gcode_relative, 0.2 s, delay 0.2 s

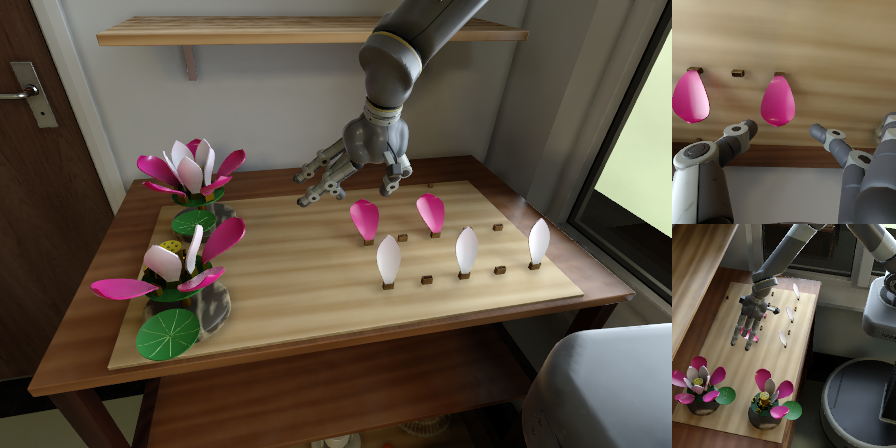R 629 212 123, 29 5 -95, -10 99 2, 71, tips 0 -48 176, 30 125 157, 0 46 178, -30 124 157. Camera -1 347 488, 81 -10 -57, -11 -99 2

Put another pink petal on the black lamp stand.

G91 G1 X0.4 Y-0.3 Z-0.3 A0.0 B0.0 C0.0 S71.3
